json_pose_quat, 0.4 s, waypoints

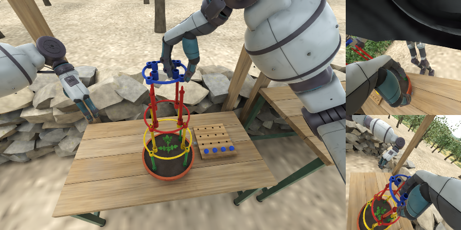R 537 5 686, 0 1 -100, 57 82 1, 37, tips 22 28 153, 34 83 155, 9 86 154. L 546 393 483, -2 -1 -100, 60 80 -2, 56, tips 22 -19 153, 33 -96 154, 9 -96 154. Head 3 46. Camera 136 4 909, 70 4 -72, 5 -100 0
{"right": {"position": [0.537, 0.005, 0.686], "rotation": [0.001, -0.297, -0.955, -0.004], "gripper": 0.037, "thumb": [0.022, 0.028, 0.153], "index": [0.034, 0.083, 0.155], "middle": [0.009, 0.086, 0.154]}, "left": {"position": [0.546, 0.393, 0.483], "rotation": [0.007, -0.314, -0.950, 0.008], "gripper": 0.056, "thumb": [0.022, -0.019, 0.153], "index": [0.033, -0.096, 0.154], "middle": [0.009, -0.096, 0.154]}, "head": [0.051, 0.800]}

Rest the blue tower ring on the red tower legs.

{"right": {"position": [0.536, 0.004, 0.664], "rotation": [0.000, -0.290, -0.957, -0.008], "gripper": 0.022, "thumb": [0.025, 0.058, 0.145], "index": [0.031, 0.068, 0.150], "middle": [0.009, 0.071, 0.149]}, "left": {"position": [0.546, 0.393, 0.482], "gripper": 0.057, "thumb": [0.022, -0.020, 0.153], "index": [0.033, -0.096, 0.155]}}
